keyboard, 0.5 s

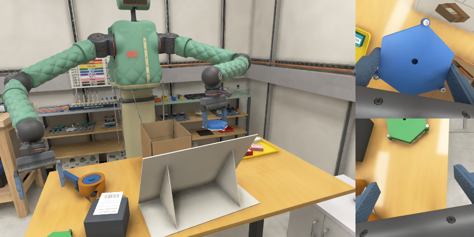R -472 445 665, 27 87 -42, -84 0 -54, 110. L 157 330 964, 7 99 -12, -87 0 -50, 92. Base. Camera 570, -1 30 95, 100 3 0

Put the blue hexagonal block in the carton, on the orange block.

L> a138 r20 w2 e5 x10
